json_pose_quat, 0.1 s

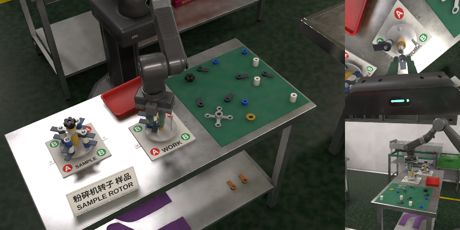R 654 -255 813, 0 0 -100, 73 69 0, 22. Base. Camera 1450 -664 1802, -59 35 -73, 54 84 -3
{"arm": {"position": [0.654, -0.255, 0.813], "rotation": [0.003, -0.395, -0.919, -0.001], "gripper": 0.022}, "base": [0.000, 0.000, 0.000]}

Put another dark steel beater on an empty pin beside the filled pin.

{"arm": {"position": [0.655, -0.255, 0.787], "gripper": 0.016}}
